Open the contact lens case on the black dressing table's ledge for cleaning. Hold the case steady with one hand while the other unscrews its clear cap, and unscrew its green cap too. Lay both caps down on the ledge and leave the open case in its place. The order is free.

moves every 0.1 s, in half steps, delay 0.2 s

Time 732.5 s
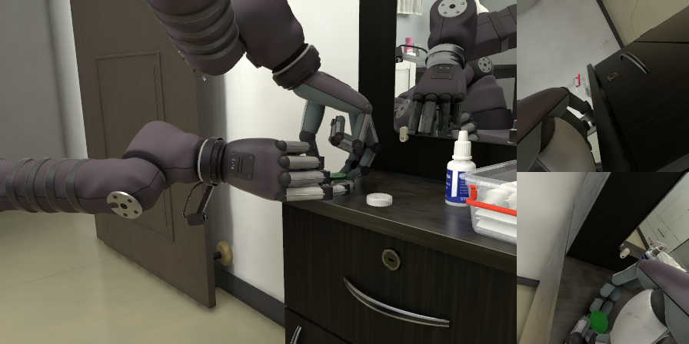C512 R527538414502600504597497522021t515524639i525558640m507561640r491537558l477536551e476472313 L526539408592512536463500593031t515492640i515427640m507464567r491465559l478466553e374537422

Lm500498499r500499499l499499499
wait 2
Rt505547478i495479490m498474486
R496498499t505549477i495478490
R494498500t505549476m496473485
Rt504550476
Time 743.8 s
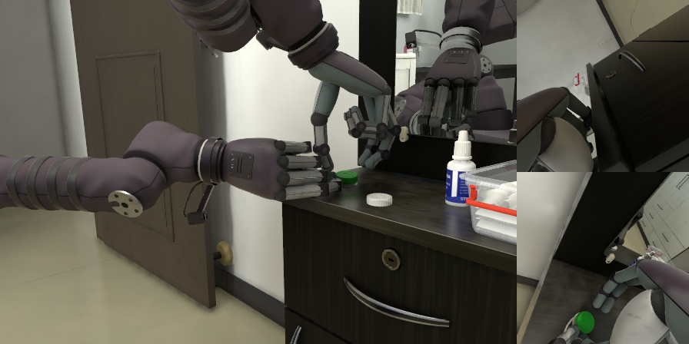C512 R532532409501600503597498525042t515513640i523569641m506570640r491532570l478532562e474469310 L526540410592512536464500593000t511466637i516448636m507462566r491464557l477464552e374536424

hold
hold
hold
hold
Lt511465482i505532483
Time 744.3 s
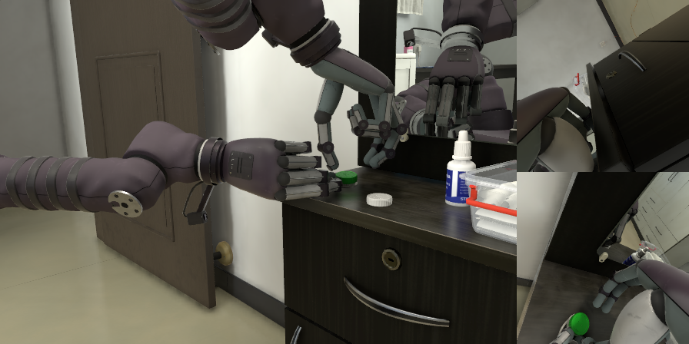C512 R532532408501600503598499521041t515514640i524569641m506570640r491532570l478532562e474469311 L526540410592512536464500593000t512467637i516448636m507462566r491464557l477464552e374536423

hold
hold
hold
Lt509472488i504524489
Lt503490497i501509497
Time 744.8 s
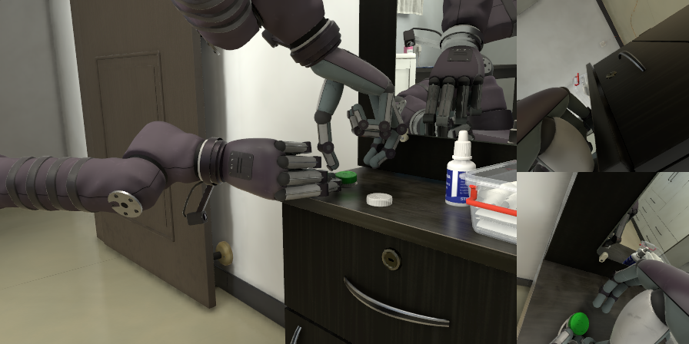C512 R532532408501600503598499521041t515514640i524569641m506570640r491532570l478532562e474469311 L526540410592512536464500593000t513467637i516449636m507462566r491464557l477464552e374536423

Lt500501500i501499500
Lt500502500i501497501
Lt500503499i500494501
L499498499t502518500i499479504m500502506r500502505l501502505
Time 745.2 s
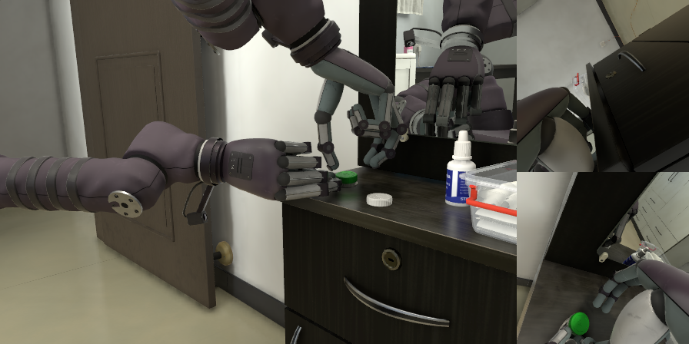C512 R532532408501600503598499521041t515514640i524569641m506570640r491532570l478532562e474469311 L526540410592512536464500593000t512471638i516449635m507462566r491464557l477464552e374536423

Lt504520501i499473505m500503509r500504508l501504507
Lt503518501i499477504m500503509r500504508l501503508
Lt502504501i500496501m500500507r500501507l500501506
Lt500498501i500506500m500500505r500500505l500500504
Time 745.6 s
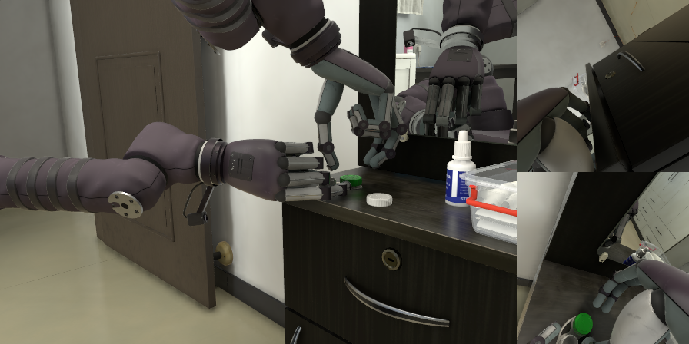C512 R532532408501600503598499521041t515514640i524569641m506570640r491532570l478532562e474469311 L526540410592512536464500593032t515491639i515422640m507465574r491468565l478468558e374536423

Lt500496501
Lm500500502
hold
hold
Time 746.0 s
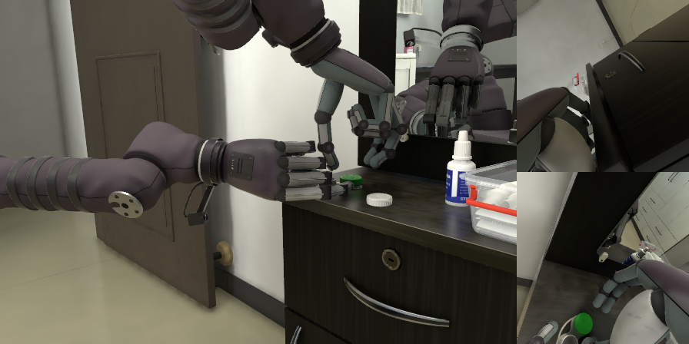C512 R532532408501600503598499521041t515514640i524569641m506570640r491532570l478532562e474469311 L526540410592512536464500593027t515489640i515428640m507465579r491468570l478468562e374536423

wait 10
R497498500500510500500t500502500i500499500m500499500 L488496495t500503500i500498501
R497498500500520500500t501508499i500496499m500497499r500500498l500500499 L478496491
R497500503499532499500t500503500i500499500m500499500r500500499l501500500 L464494486t500502500i500498500
R497500503499542499500t500508499i500496499m500496499r500500498l500501498e503508541 L455494484
R496500504499546499500t499497501i500501501m500499501r500500501l500500501 L450492484
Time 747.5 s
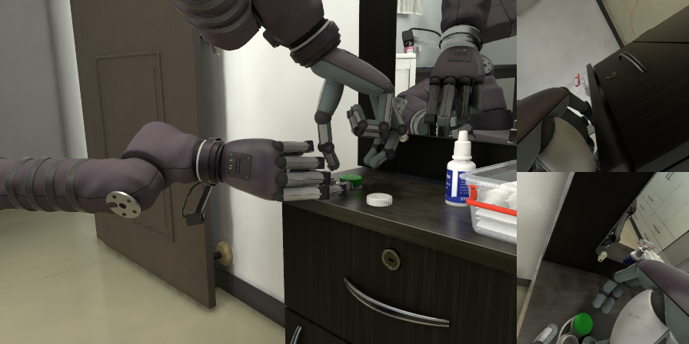C512 R532532408501600503599499517037t515517639i524568640m506569640r491532570l478532562e474469312 L525540409593512536464500593029t515490640i515427641m507465580r491468570l478468562e373537424

R497500503500548500500 L448492483
R497498503500548500500m500501501 L454492485
R497500503500550500500t500498500r500500501 L463494488
R497500503499550499500e500522554 L477494493
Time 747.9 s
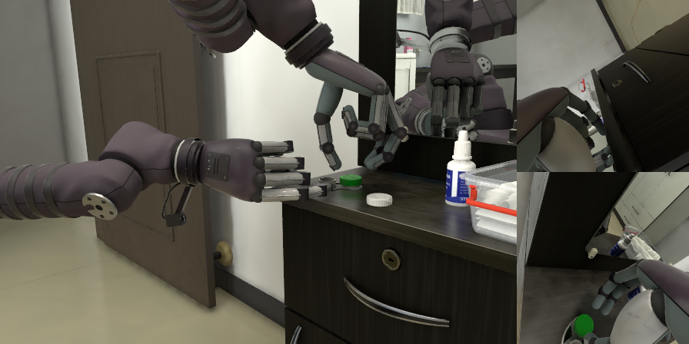C512 R532532409501600502600499493034t515518640i524567641m506567641r491532569l478532562e474469318 L517539407593512536464500593030t515491640i515426640m507465580r491468570l478468562e367543426

R497500503499550499500
R497500503499550499500
R497500503499548499500
R497500503500548500500
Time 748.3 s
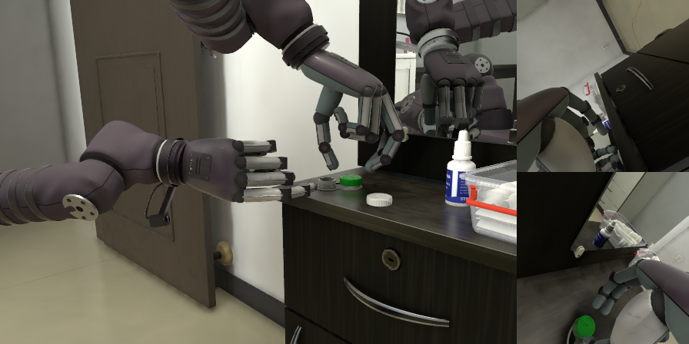C512 R532533409502600502594499466036t515516640i524567641m506567641r491532570l478532563e474472326 L513539405592512536464500593030t515491640i515426640m507465580r491468570l478468562e364547427

R497500503500548500500
R497500503500548500500
R496500504499544499500e482512562
R496498502499538499500
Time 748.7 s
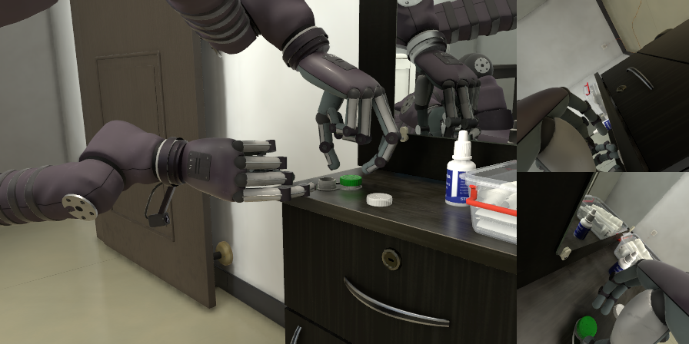C512 R532533410502600501579499439036t515516640i524567641m506567641r491532570l478532563e473476338 L513538405592512536464500593030t515491640i515426640m507465580r491468570l478468562e364547427

R496498502499530499500
Re489504527
R497498500500510500500
hold
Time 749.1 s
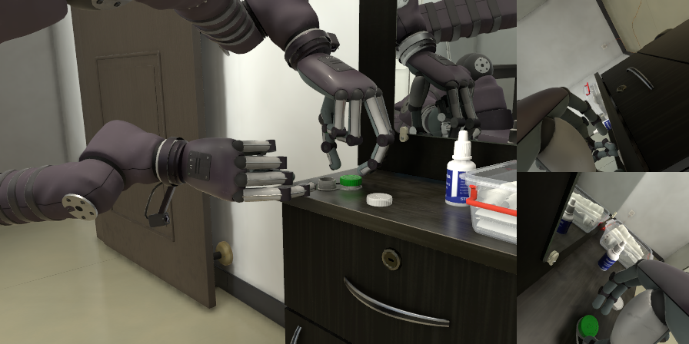C512 R532533410503600500565498424036t515516640i524567641m506567641r491532570l478532563e470477345 L513538405592512536464500593030t515491640i515426640m507465580r491468570l478468562e364547427

hold
hold
R500500500t500501500i500499500m500499500
R500506500e496498504
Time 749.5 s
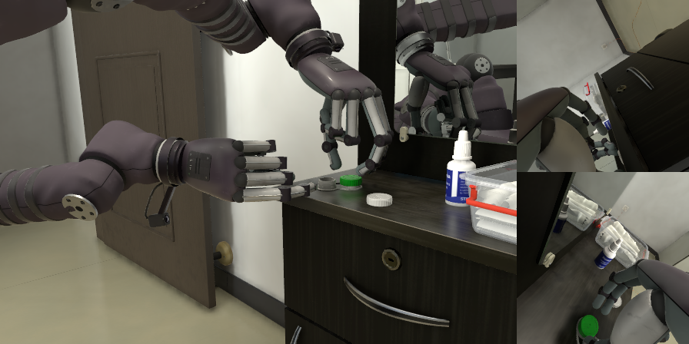C512 R532533410503600500563498422036t515516640i524567641m506567641r491532570l478532563e470476346 L513538405592512536464500593030t515491640i515426640m507465580r491468570l478468562e364547427

R500512500e495496506
R500516500503500500500e496494507
R500518500
R499516499
hold
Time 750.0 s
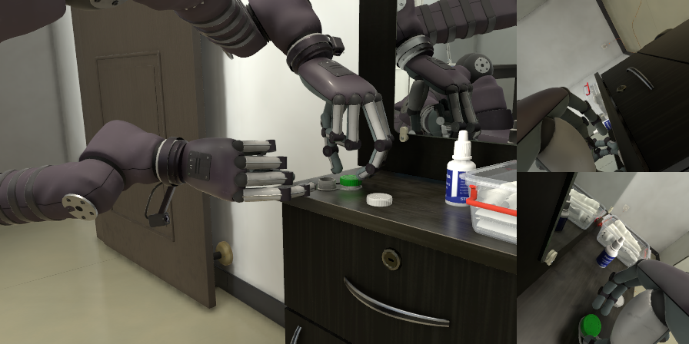C512 R532536410503600500563499422035t515517640i524567641m506566641r491532570l478532563e469475346 L513538405592512536464500593030t515491640i515426640m507465580r491468570l478468562e364547427

hold
hold
hold
Rt500505500i500494500m500495500
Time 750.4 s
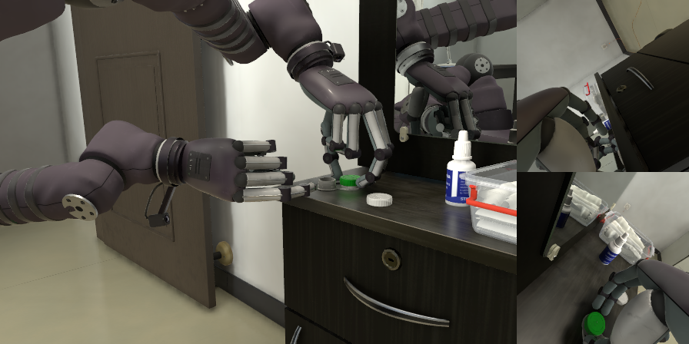C512 R532537410503600501563499422035t515517640i524567641m506566641r491532570l478532563e469476346 L513538405592512536464500593030t515491640i515426640m507465580r491468570l478468562e364547427

hold
Rt500505500i500494500m500495500
Rt500501499i500499499m500499499
Rt501507498i500497498m500497498r500500498l500500499
Rt501513497i499494497m500495497r500500496l500500497
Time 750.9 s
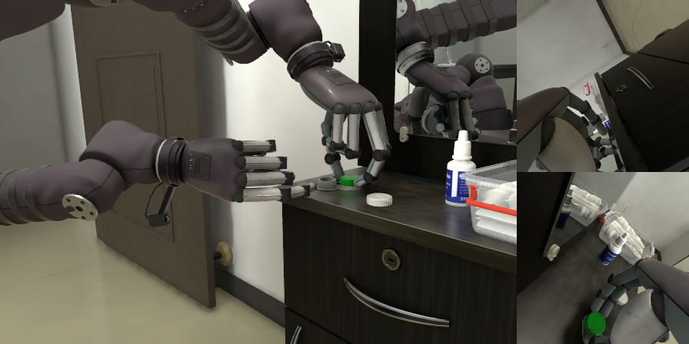C512 R532537410503600501563499422026t515521640i524561641m506562641r491532570l478532563e469476346 L513538405592512536464500593030t515491640i515426640m507465580r491468570l478468562e364547427

Rt501516497i499493498m500493498
Rm500493498r500500496l500500497
Ri499493498m499492497r500501496l500501497
Ri499492498l500501497
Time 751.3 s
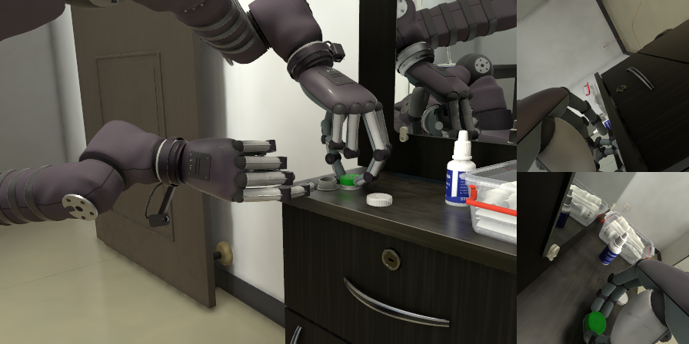C512 R532537410503600501563499422023t515523639i524561640m507562640r491532566l478532560e469476346 L513538405592512536464500593030t515491640i515426640m507465580r491468570l478468562e364547427

Rr500501497l500501497
Rm500492497r500501497l500501497
hold
Rr500501497l500501497
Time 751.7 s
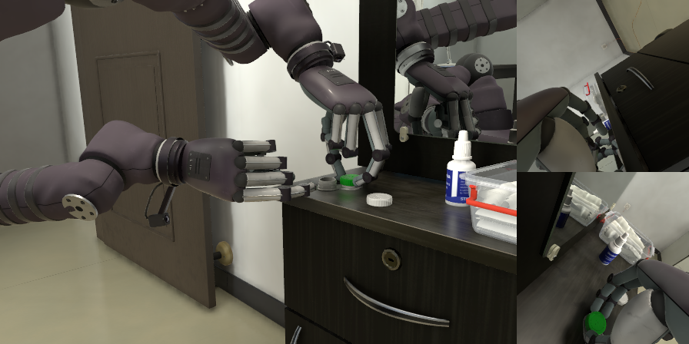C512 R532537410503600501563499422023t515523639i524560640m506561640r491533562l478533556e469476346 L513538405592512536464500593030t515491640i515426640m507465580r491468570l478468562e364547427

R497498500500496500500
R496498502500488500500
R494498503500476500500r500502499l499501499
R490498505500464500500
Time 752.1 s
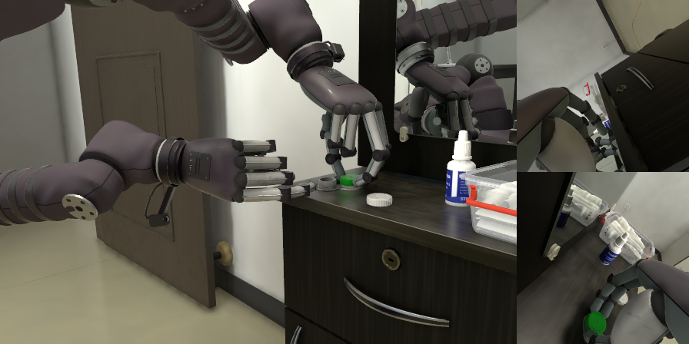C512 R532538410503600501564499423023t515523639i524560640m506561640r491535559l478534553e469475346 L513538405592512536464500593030t515491640i515426640m507465580r491468570l478468562e364547427

R487498505500456500500
R487498505500454500500
R489498506500454500500
R489496506500452500500e506482457
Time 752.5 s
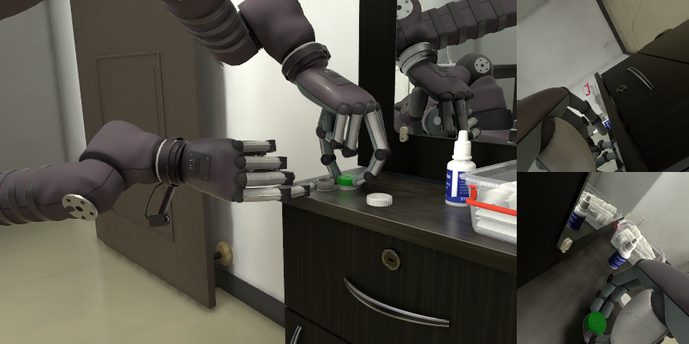C512 R531538411502600501577499436023t515523639i524560640m506561640r491536558l477535552e470472341 L513538405593512536464500593030t515491640i515426640m507465580r491468570l478468562e364547427

R489496506500452500500
R487498505500452500500
R487498505500452500500
R487498505500452500500
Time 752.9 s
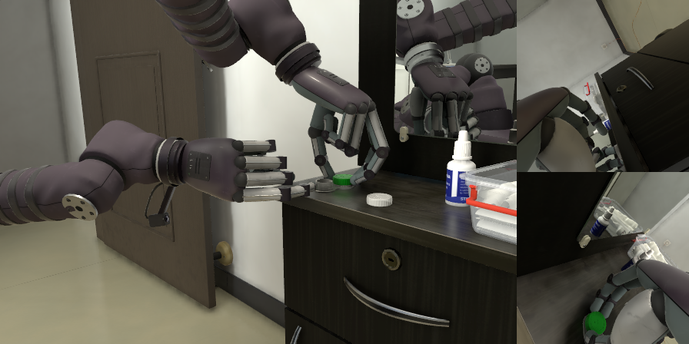C512 R530538412502600502593499462023t515523639i524560640m506561640r491536558l477535552e471468332 L513538405593512536464500593030t515491640i515426640m507465580r491468570l478468562e364546427

R490496505500452500500
R489496506500454500500e502490459
R489496506500454500500
R489498503500456500500
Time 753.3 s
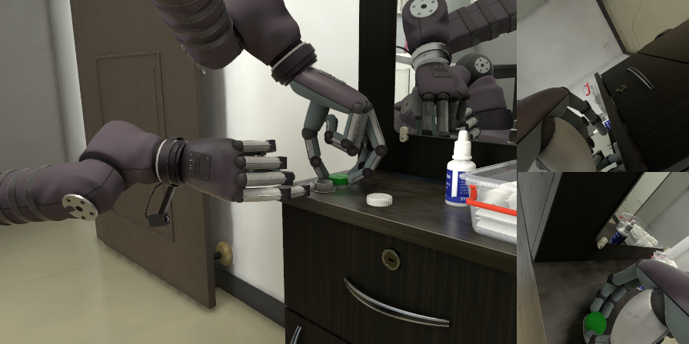C512 R528538413501600502599499488023t515523639i524560640m506561640r491536558l477535552e470464326 L513538405593512536464500593030t515491640i515426640m507465580r491468570l478468562e364546427

R492498503501460501500
R492496503503468500500
R493496502503476500500
hold
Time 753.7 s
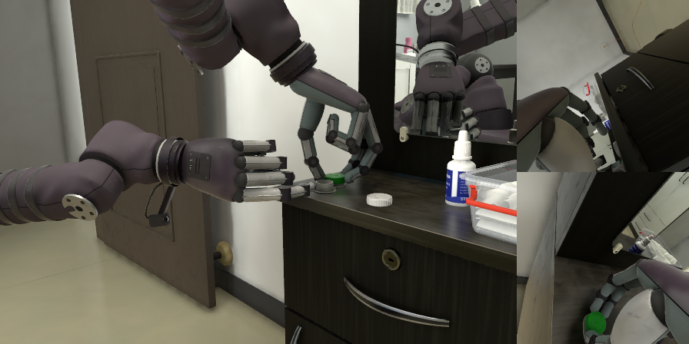C512 R527538414500600502600499509023t515523639i524560640m506561640r491536558l477535552e471463322 L513538405593512536464500593030t515491640i515426640m507465580r491468570l478468562e364546427

R497498500500494500500
hold
hold
hold
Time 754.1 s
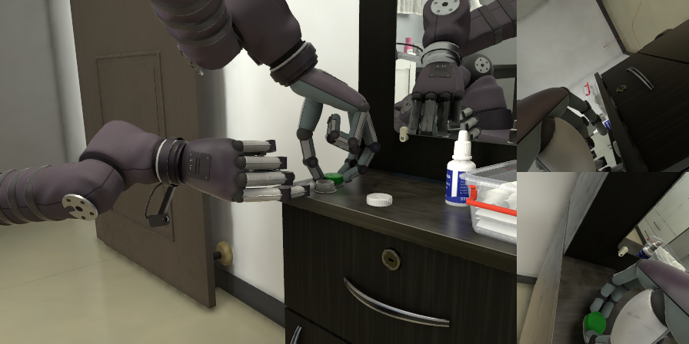C512 R526538414500600502599499517023t515523639i524560640m506561640r491536558l477535552e470463319 L513538405592512536464500593030t515491640i515426640m507465580r491468570l478468562e364546427

hold
Rt501511498i498494498m500494498l500501500
Rt500504499i499498499m500498499l500501500
Rt500499500i500501500m500501500l500499500
Rt500497500i501503500m500503500l500499500
Rt500496500i501504500m500504500
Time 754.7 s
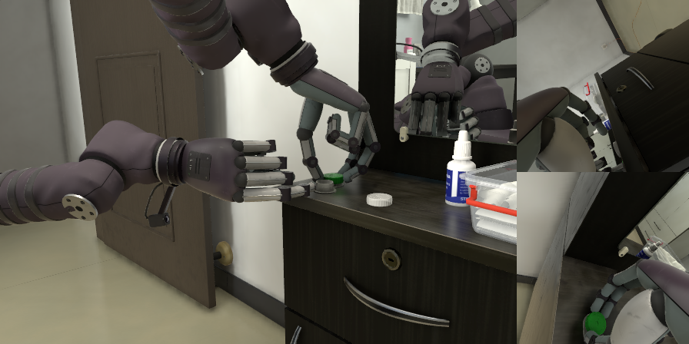C512 R526538414500600502599499517024t515522639i524560640m506562640r491536558l477536552e470463319 L513538405592512536464500593030t515491640i515426640m507465580r491468570l478468562e364546427

hold
Ri500503500m500501500r500498503l500499502
Ri499502500r500497507l501498505
Rr500496508l501498508
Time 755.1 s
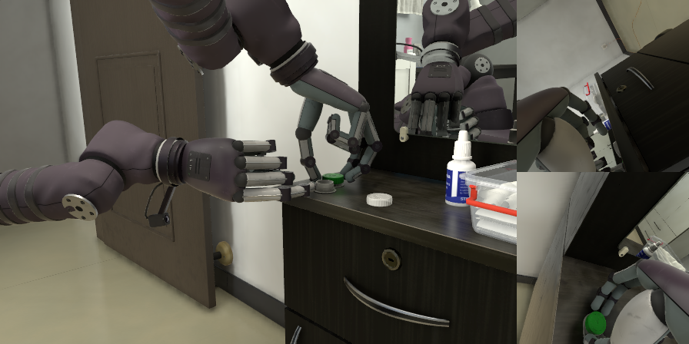C512 R526538414500600502599499517032t515518639i525564640m506566640r491536558l477534552e470463319 L513538405592512536464500593030t515491640i515426640m507465580r491468570l478468562e364546427

Rr500499507
Rm500501500r500499505l500499505
hold
R497496500r500499502
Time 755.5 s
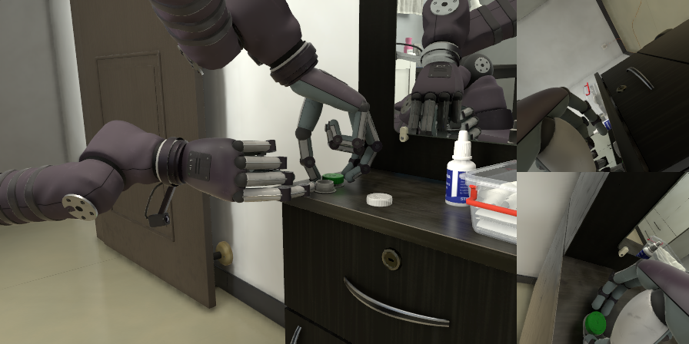C512 R526538414500600502599499517033t515518639i524566640m506565640r491533568l478532561e470463319 L513538405592512536464500593030t515491640i515426640m507465580r491468570l478468562e364546427

R497490500l500500501
R497482500
R499476499
R499474499
R499480499500508500500
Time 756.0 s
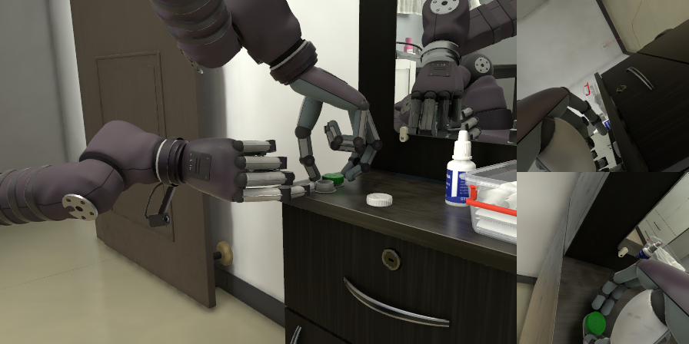C512 R526537414500600502599499517034t515518639i524566640m506566640r491532570l478532563e470462319 L513538405592512536464500593030t515491640i515426640m507465580r491468570l478468562e364546427

R497486500500518500500
R497494500500530500500e503510527
R500496500500540500500
R500498500499544499500
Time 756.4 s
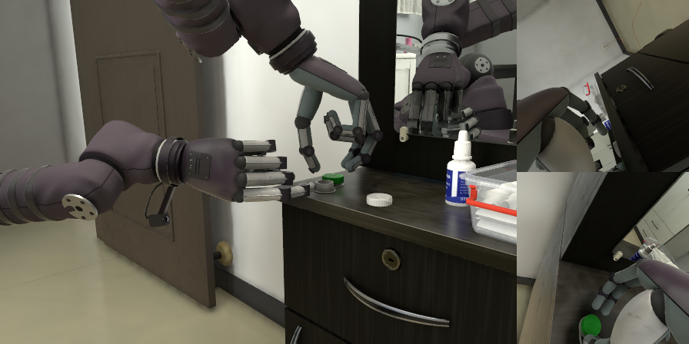C512 R526534414500600502599499513034t515518639i524566640m506566640r491532570l478532563e469461320 L513538405592512536464500593030t515491640i515426640m507465580r491468570l478468562e364546427

R500498500499548499500
R497498500500548497500
R497498500500548497500
R497498500499546499500e501522547
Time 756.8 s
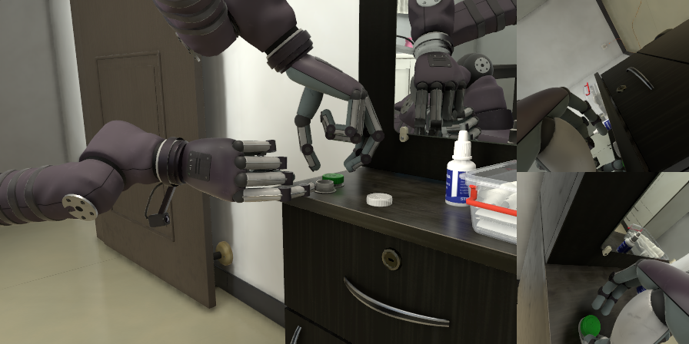C512 R526534414501600502600499490034t515518639i524566640m506566640r491532570l478532563e469463326 L513538405592512536464500593030t515491640i515426640m507465580r491468570l478468562e364547427

R499498501500546500500
R499498499500548500500
R499498499500548500500
R499498499499548499500
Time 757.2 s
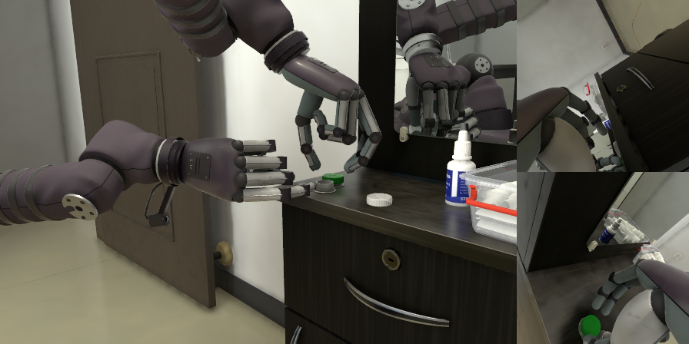C512 R526534414502600502594499465034t515518639i524566640m506566640r491532570l478532563e469465333 L513538405592512536464500593030t515491640i515426640m507465580r491468570l478468562e364546427

R499498499499546499500
R497498500499546499500
R499498501499546499500e493536553
R499498501500546500500
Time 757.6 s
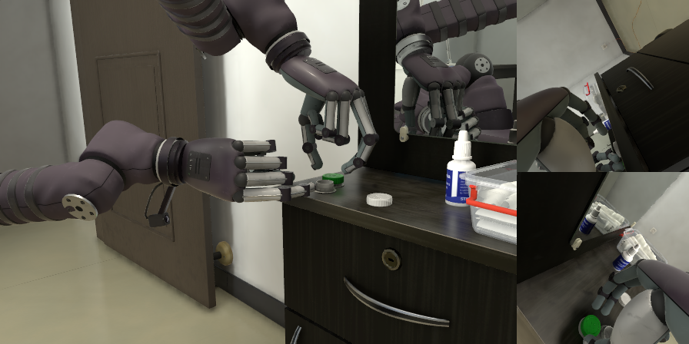C512 R527534414503600501579499439034t515518639i524566640m506566640r491532570l478532563e468470342 L513538405592512536464500593030t515491640i515426640m507465580r491468570l478468562e364546427

R499498499500542500500
R499498499500536500500e484522548
R497498497499528499500
R499496499499518499500
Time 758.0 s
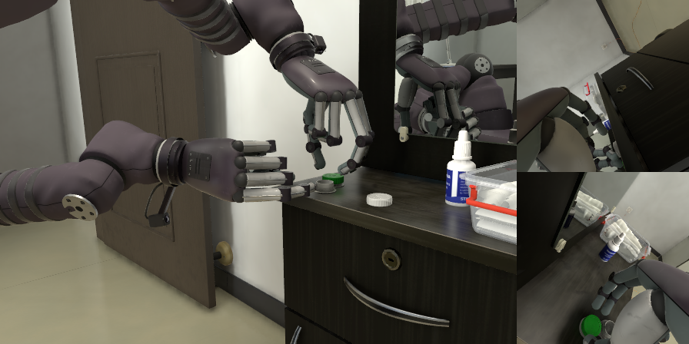C512 R527534415503600501563499423034t515518639i524566640m506566640r491532570l478532563e467474348 L513539405592512536464500593030t515491640i515426640m507465580r491468570l478468562e364547427

hold
R499498499500504500500
hold
hold
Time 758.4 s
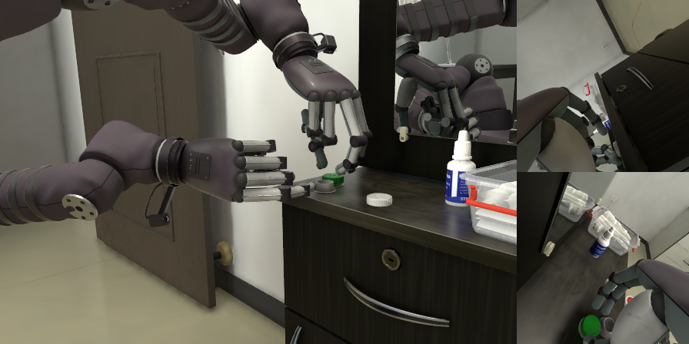C512 R527534414503600500553498415034t515518639i524566640m506566640r491532570l478532563e465475353 L513538405592512536464500593030t515491640i515426640m507465580r491468570l478468562e364547427

R497502500e496498507
R497506500e495498509
R497512500e496498510
R499516499499502499500e495502512
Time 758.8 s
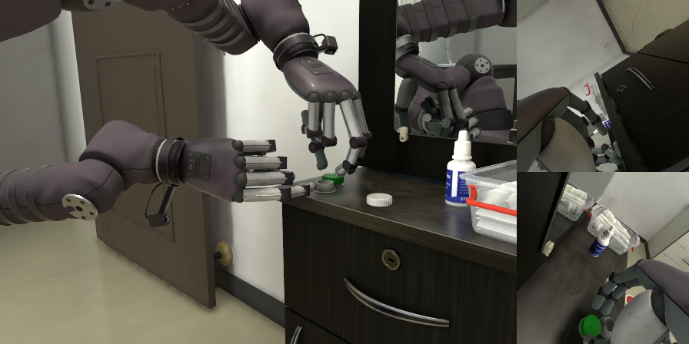C512 R527534414503600500552498415034t515518639i524566640m506566640r491532570l478532563e465475354 L513538405592512536464500593030t515491640i515426640m507465580r491468570l478468562e364547427

R499518499
R499514499
R497508500
hold
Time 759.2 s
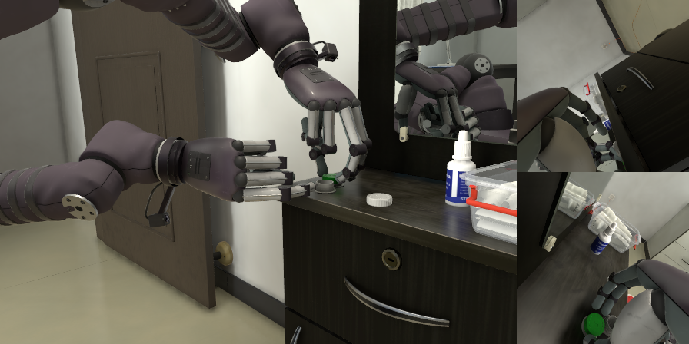C512 R527537414503600499552497414034t515518639i524566640m506566640r491532570l478532563e464475354 L513538405592512536464500593030t515491640i515426640m507465580r491468570l478468562e364546427

hold
Rt500505500i500495500m500495500
hold
Rt500505500i500495500
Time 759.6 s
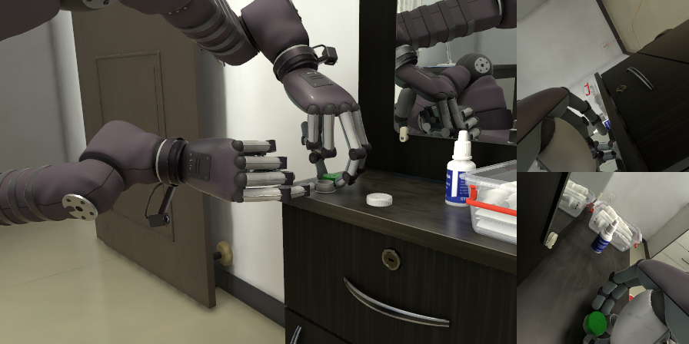C512 R527538414503600499552497414033t515518639i524566640m506566640r491532570l478532563e464475355 L513538405592512536464500593030t515491640i515426640m507465580r491468570l478468562e364547427

Rt501500500i499500500m501500500
Rt501506499i499497499m500497499r500501499l500500499
Rt501513497i499494498m500494497r500500496l500500497
Rt501518496i499492497m499492497
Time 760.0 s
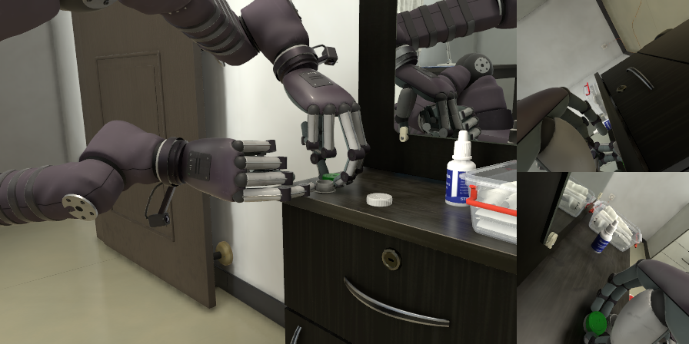C512 R527538414503600499552497414026t515521640i523562641m507563640r491532570l478532563e464475355 L513538405592512536464500593030t515491640i515426640m507465580r491468570l478468562e364547427

Ri499492497m500492497r500500496l500501497
Rt501517496i499491497m500491497r500501496l500501497
Rl500501497
Rt500517496r500501497l500501497
